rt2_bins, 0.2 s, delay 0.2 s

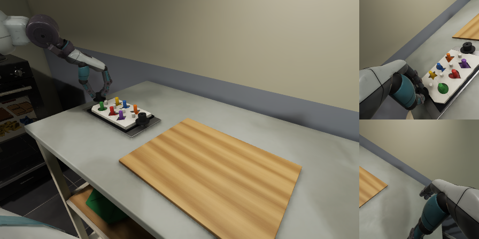R 383 -623 231, 1 1 -100, 94 -34 0, 119, tips 21 -14 152, 30 130 154, 6 130 155. L 751 225 63, 0 2 -100, -82 57 1, 16, tips 21 -40 153, 34 -75 154, 8 -78 154. Camera 175 -281 362, 83 24 -51, 29 -96 3

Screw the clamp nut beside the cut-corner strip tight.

0 128 128 128 128 128 128 0 128 128 128 128 128 128 128 128 128 127 128 128 128 128 119 252 128 128 128 128 128 128 128 128 128
